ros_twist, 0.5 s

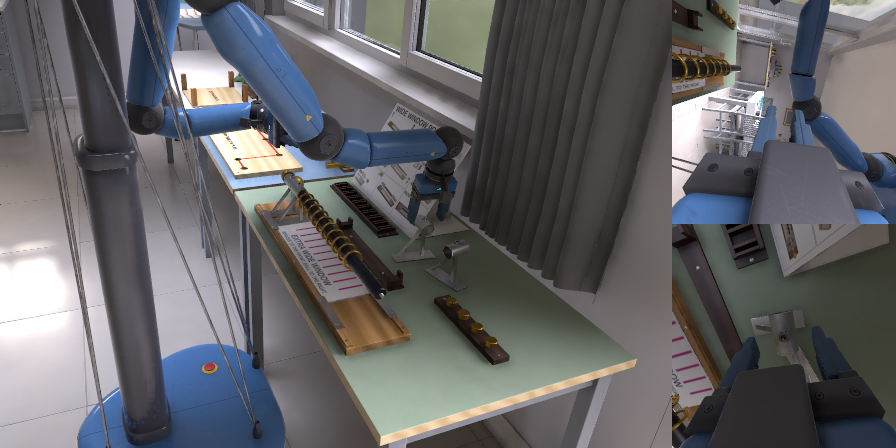R 610 -150 126, 3 25 -97, 99 -11 0, 70. L 334 44 294, 20 -98 0, 0 0 100, 22. Base. Camera -132 -1263 781, 36 81 -46, 92 -38 4

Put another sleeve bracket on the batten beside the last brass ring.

right_twist: {linear: {x: 0.002, y: 0.015, z: -0.056}, angular: {x: 0.00, y: 0.00, z: 0.00}}
right_gripper: {position: 0.070}
left_twist: {linear: {x: 0.000, y: 0.000, z: 0.000}, angular: {x: 0.00, y: 0.00, z: 0.00}}
left_gripper: {position: 0.022}
cmd_vel: {linear: {x: 0.000, y: 0.000}, angular: {z: 0.000}}
